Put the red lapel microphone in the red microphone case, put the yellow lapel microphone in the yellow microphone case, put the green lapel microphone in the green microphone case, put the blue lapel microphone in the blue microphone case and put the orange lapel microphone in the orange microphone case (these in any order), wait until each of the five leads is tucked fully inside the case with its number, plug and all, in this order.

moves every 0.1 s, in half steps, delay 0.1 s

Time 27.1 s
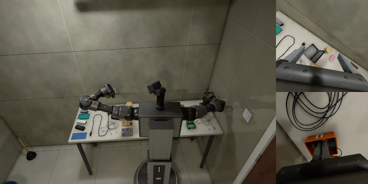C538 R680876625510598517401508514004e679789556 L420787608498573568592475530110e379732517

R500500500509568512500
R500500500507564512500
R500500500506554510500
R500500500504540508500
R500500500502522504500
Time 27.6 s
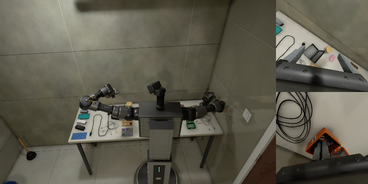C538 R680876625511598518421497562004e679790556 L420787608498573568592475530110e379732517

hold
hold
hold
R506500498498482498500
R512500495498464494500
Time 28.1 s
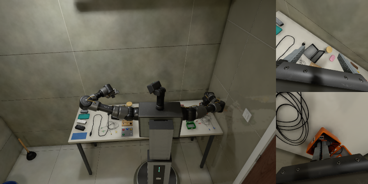C538 R680876625510598517421498561004e679790556 L420787608498573568592475530110e379732517

R518500493496448490500
R520500493493438488500
R514498497493432488500e504484500
R504500502493434488500
R494500504496446490500
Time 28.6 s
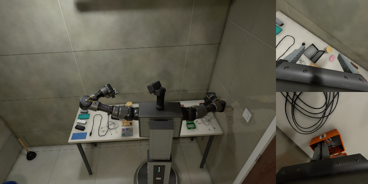C538 R684876624510598518401508511004e680788555 L420787608498573568592475530110e379732517

R490502506496460492500
R494500504498478496500
hold
hold
R498500500500500500500
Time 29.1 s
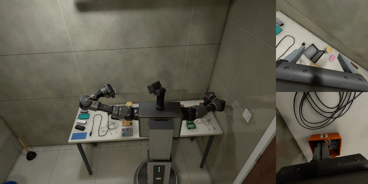C538 R683876625510598518401512492004e679787556 L420787608498573568592475530110e379732517

hold
hold
hold
hold
hold
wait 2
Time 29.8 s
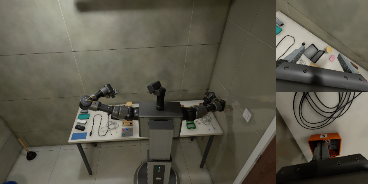C538 R682876625510598518401512492004e679787556 L420787608498573568592475530110e379732517

hold
R500500500500498498500
R500500500500496498515
R500500500500498498512
hold
hold
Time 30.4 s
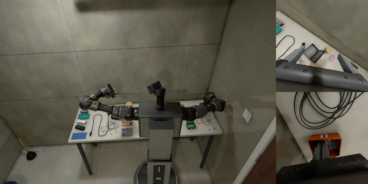C538 R682876625511598518401513490004e679787556 L420787608498573568592475530110e379732517

hold
hold
hold
hold
R500498500500496500500
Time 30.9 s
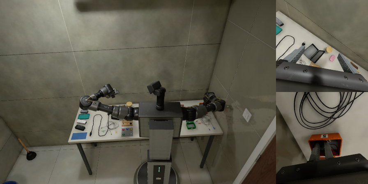C538 R682876625511598518401513490016e679787556 L420787608498573568592475530110e379732517

R500492500498486498500
R500484500498474496500
R500476500496460494500
R500470500494452490500
R498468500494450490500
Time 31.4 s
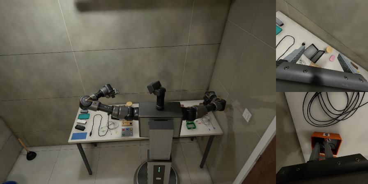C538 R682872625511598518408516464016e680785556 L420787608498573568592475530110e379732517

R494468502496454492500
R488468507496460492500
R481468511496466492500
R477472513496470494500
R479476511498476496500
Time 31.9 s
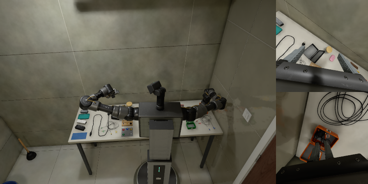C538 R679864627511598517428520434016e679781557 L420787608498573568592475530110e379732517

R486484507500486498500
hold
R500500500
hold
R500500500498498500491
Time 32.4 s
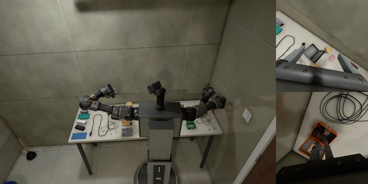C538 R677862628511598518432521429016e679780558 L420787608498573568592475530110e379732517

R500500500498484498500
R500502498496468496500
R502502496494450492500e500490502
R504502496494438492500
R504502498494434492500
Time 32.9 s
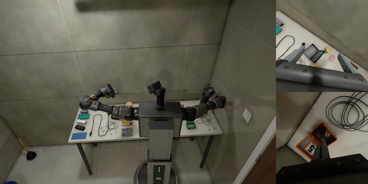C538 R677862627509598517460519410004e679778558 L420787608498573568592475530110e379732517

R504504494494432492500
R502502496494432492500
R504500496494434490500
R504502496496434490500
R502502496496432492500
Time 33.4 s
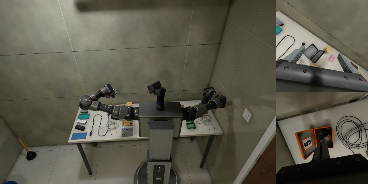C538 R678863626507598516521514403004e680777558 L420787608498573568592475530110e379732517

R502502496496432492500
R504502496496432492500e500488504
R504502496496432492500
R504502496496432494500
R504502496496432494500
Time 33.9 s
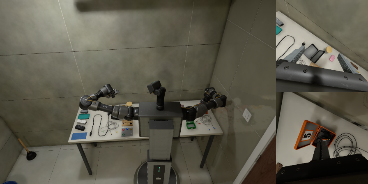C538 R679864625503599515574508433004e680775558 L420787608498573568592475530110e379732517

R504502496498432492500
R502502496500432492500
R500504496498434494500
R494506498496438498500
R484508501494450502500
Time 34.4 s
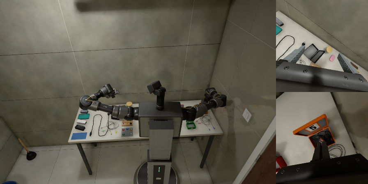C538 R679865624500599513599502487004e679774559 L420787608498573568592475530110e379732517

R472510501490470506500
R462512504488488509500
R460514506487496511500
R460514506487498511500
R468516506490500508500
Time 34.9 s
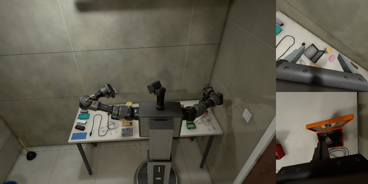C538 R670868625490599503600510501004e674776567 L420787608498573568592475530110e379732517

R480518503494500506500
R490512500
hold
hold
hold
R500502500
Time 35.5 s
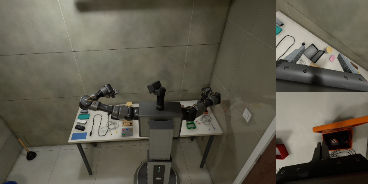C538 R667870626488599500599512501004e672778570 L420787608498573568592475530110e379732517

R500506500
R500508500498500500500
R500508500
R500510500
R500510498
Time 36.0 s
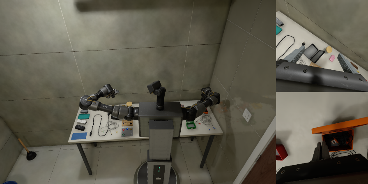C538 R667872626488599499599512500004e671779571 L420787608498573568592475530110e379732517

R500512498
R500500500
hold
hold
hold
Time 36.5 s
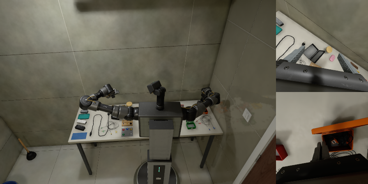C538 R667872626488599499599512501004e671779571 L420787608498573568592475530110e379732517

hold
hold
R496500498500500500509
R492500498500500500518
R490500498
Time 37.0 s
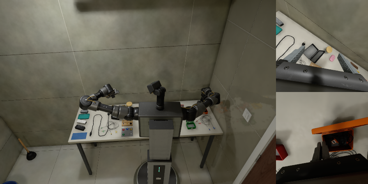C538 R666871626488599499599512500013e671778571 L420787608498573568592475530110e379732517

R490500498500500500518
R488500501
R490502500500500500509
R488500501
R488500499500500500510
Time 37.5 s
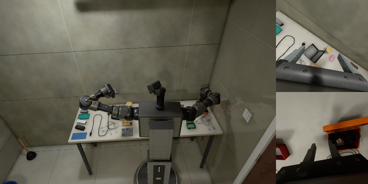C538 R664871626488599500599512501040e671778570 L420787608498573568592475530110e379732517

R488500501
R492502500
R494500500
hold
R500488500
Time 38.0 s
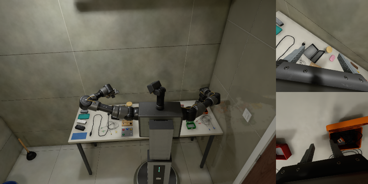C538 R662871626488599500599512500051e672778570 L420787608498573568592475530110e379732517

R500476500
R502468500
R508468498502500500465
R526474493508502496500
R545482488514502491500
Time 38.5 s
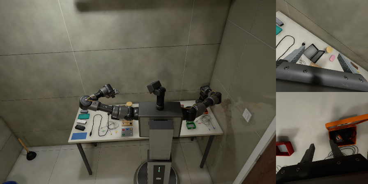C538 R664864625489599502599511500035e674775567 L420787608498573568592475530110e379732517

R561488483517502489500
R569492481519502487500
R561496483517500487500
R545496488514500491500
R524498495
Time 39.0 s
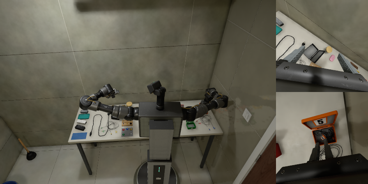C538 R679862621499599517600501500016e683774552 L420787608498573568592475530110e379732517

R508500498
hold
R500500500
R500500504500500498485
R495508518500500492500
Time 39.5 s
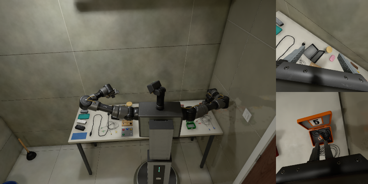C538 R680862621500598518600500500016e683774552 L420787608498573568592475530110e379732517

R492516532499500488500
R493514528
R497508514502500496500
R499514512502500496500
R497524518500500492500
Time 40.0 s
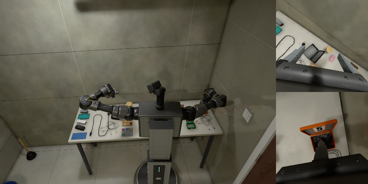C538 R679865627506598518600494500000e680776558 L420787608498573568592475530110e379732517

R497532516
R496534508
R500534500
R502530498
R502514498
